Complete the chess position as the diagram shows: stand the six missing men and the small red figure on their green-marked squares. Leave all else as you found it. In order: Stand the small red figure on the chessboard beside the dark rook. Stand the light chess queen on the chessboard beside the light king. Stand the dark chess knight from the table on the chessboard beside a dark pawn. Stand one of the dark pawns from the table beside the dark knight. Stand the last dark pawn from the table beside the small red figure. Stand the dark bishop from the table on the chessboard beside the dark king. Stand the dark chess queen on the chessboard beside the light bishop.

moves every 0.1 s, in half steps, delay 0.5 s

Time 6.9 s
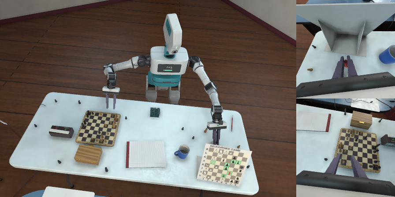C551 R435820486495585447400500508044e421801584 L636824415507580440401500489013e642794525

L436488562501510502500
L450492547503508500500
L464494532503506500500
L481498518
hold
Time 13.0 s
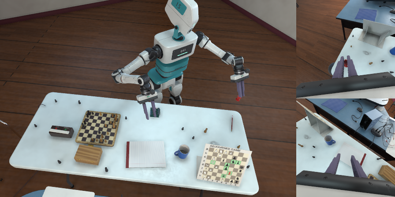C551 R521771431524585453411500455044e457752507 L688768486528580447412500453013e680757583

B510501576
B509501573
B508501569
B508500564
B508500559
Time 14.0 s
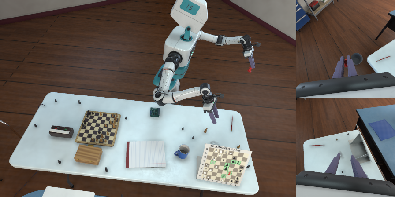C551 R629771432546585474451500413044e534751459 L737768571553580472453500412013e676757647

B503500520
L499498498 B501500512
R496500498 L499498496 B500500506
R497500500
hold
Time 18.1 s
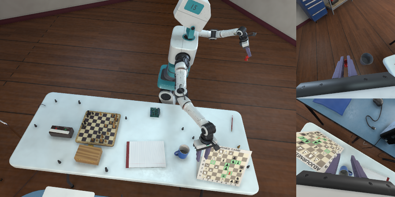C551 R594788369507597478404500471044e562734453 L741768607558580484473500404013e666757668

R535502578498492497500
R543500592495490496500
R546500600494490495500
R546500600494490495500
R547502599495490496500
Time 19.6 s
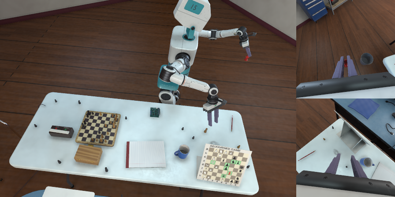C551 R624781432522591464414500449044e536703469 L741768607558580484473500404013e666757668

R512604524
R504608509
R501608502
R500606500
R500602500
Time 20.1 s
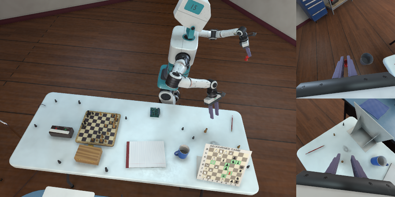C551 R634795454527588461418500442044e546709461 L741768607558580484473500404013e666757668

R500582500
R498558501
R498532501
hold
hold
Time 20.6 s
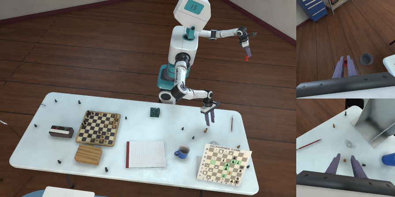C551 R635825456527588462418500442044e557726454 L741768607557580484473500404013e666757668

hold
hold
R496518501500498500497
R493538500499498498505
R494540499499500498500
R497532500
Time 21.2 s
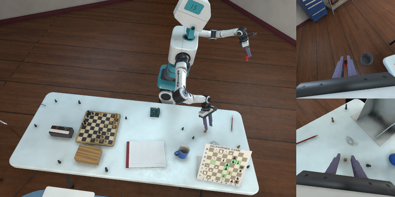C551 R635835456527588462418500442044e560736453 L741768607558580484473500404013e666757668

R498526501
R500522500
hold
hold
hold
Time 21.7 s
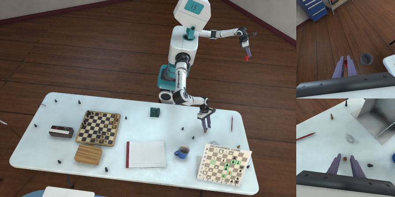C551 R634842456528588461419500442039e561739453 L741768607557580484473500404013e666757668

R500500500500500500461
hold
hold
hold
hold
hold
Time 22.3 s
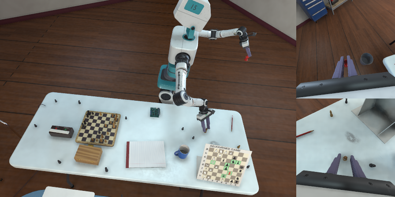C551 R634846456528588461419500442039e562742453 L741768607558580484473500404013e666757668

R500488500
R500468500
R500444500
R502428499
R500424500
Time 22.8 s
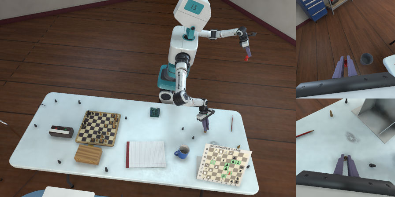C551 R634846456528588461419500442014e562742453 L741768607558580484473500404013e666757668

R500426500
R500436500
R500452500
R502470499
hold
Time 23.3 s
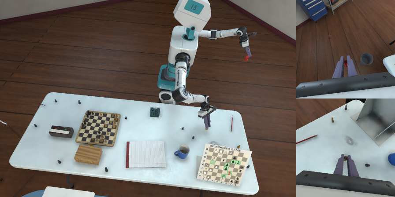C551 R634833456528588461419500442014e559734453 L741768607558580484473500404013e666757668

R500498500
hold
hold
B498500498
B492500491
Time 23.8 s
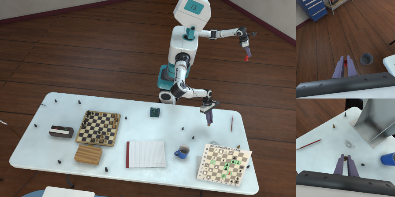C551 R634819456528588461419500442014e556723455 L741768607558580484473500404013e666757668

B483500481
B473501471
R496500498 L496496498 B465501462
B458502453
R497498500 L499498498 B451502446
L499498498 B445503440
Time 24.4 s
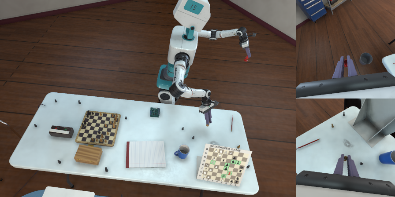C551 R629820455527588461418500443014e553723455 L740769604557580483472500404013e665757667

B440504434
R498500501 L497498500 B436504430
B434504427
B433505425
B432505425
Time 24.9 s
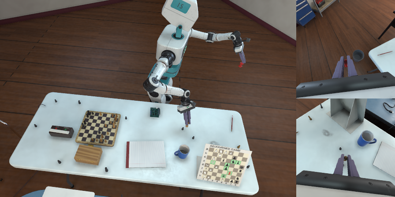C551 R583820453520588457409500458014e512722465 L718768581553580474456500410013e657756656

B433505426
L501500502 B435505428
B439504432
B444503437
B449503443
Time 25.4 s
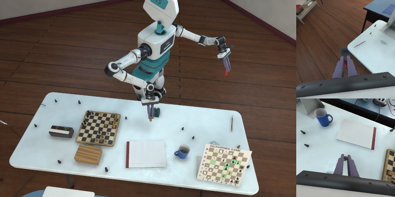C551 R510820466508588453401501485014e446722497 L674768552544580460433500426013e637756641

B455502450
B462501459
R502500499 L503502500 B470501467
B479501476
R503500498 L504502499 B488500486
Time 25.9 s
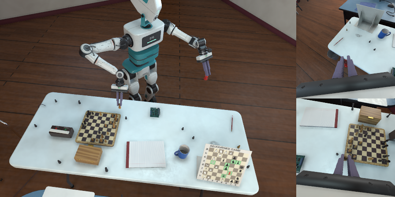C551 R447820497495588452401501511014e392722545 L628768537532580450416500446013e615756633

R505500497501500502500 L504502499 B496500494
B503500493
B508500485
B511499474
R497502500 L496500498 B515499464
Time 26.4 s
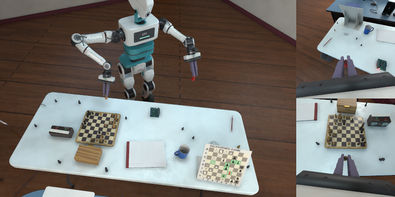C551 R419819519489588453403501524014e369722577 L604768535525580446409500458013e602757631

R496502501 B519499455
B522499447
B525499440
R498500501 L499500498 B528498434
B530498429
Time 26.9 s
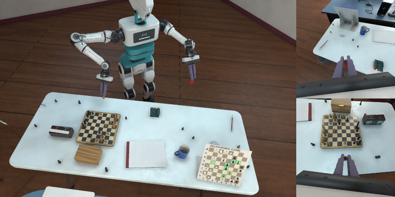C551 R412819520485588455405500530014e366723581 L598768524521580444407500464013e602757623

L499500498 B531498425
B532498422
L498498501 B533497421
R498500501500502500500 L497500500 B534497422
B533498423
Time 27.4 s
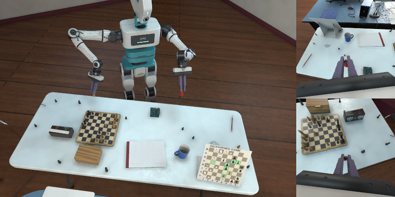C551 R389819526476588459414500551014e358722595 L571768489509580441401500485013e597756587

R500500500 B531498426
B529498430
L501498502 B527498435
B525499442
R502500499 B522499450
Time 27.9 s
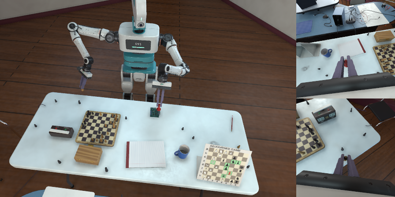C551 R361819543465588468433500574014e352722618 L523768452491580441401500515013e578756539

B518499457
B514499466
L503498500 B510500476
B506500486
R502498499500498500500 L504500499
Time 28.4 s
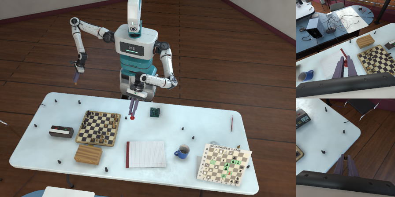C551 R343819562458588478454500589014e353722638 L477768434477580445408500539013e550756503

R500500497
hold
R500500500
L500500500
hold
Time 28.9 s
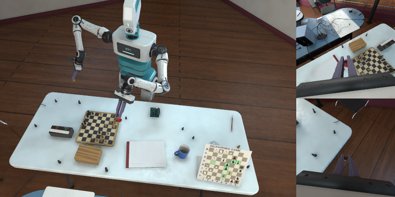C551 R337819570456588482463500593014e355723646 L458768430471580448413500548013e535756489

hold
R519502475500494500500
R541502447500486500500
R555504429500482500500
R563504419500480500500
R568504413498478501500
R567504411498478501500
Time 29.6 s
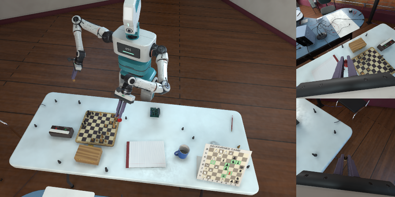C551 R337819570456588482462500593014e354723646 L459768430471580448412500548013e536757489

R568504413500478500500
R570504412500478500500
R568504413498478501500
R568504413498478501500e521554412
R571506413500476500500
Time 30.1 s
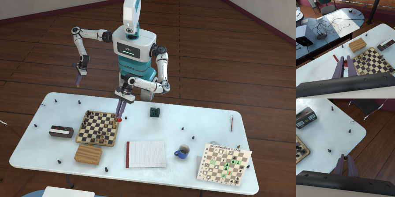C551 R352820551460588475447500585014e350748636 L459768430471580448412500548013e536756489

R571504413499476498500
R570504415499478498500
R570504415499478498500
R570504415497478500500
R568504413498476501500
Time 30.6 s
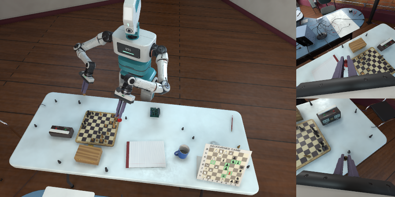C551 R371822527465588467430500572014e355772612 L459768430471580448412500548013e536756489

R570504415500476500500
R571502413499478498500
R571504413497478500500
R570504415497478500500
R570504415499478498500
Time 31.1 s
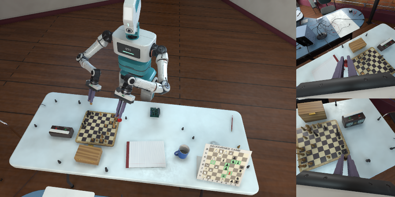C551 R390823503474588461417500555014e365780588 L459768430471580448412500548013e536756489

R570504415499476498500
R571506416497476500500
R567512419497478500500
R557536431499482498500
R543560446499486498500
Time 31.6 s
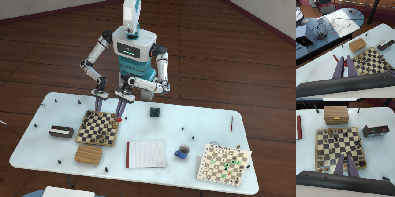C551 R410824478482588456407499536014e378779568 L459768430471580448412500548013e536756489

R524566471
R507558493
R498544501
R498530501499500498500
R500516500
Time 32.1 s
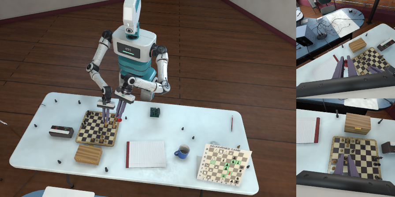C551 R428828456492588454401499516014e396774552 L459768430471580448412500548013e536756489

R498506501
hold
hold
hold
hold
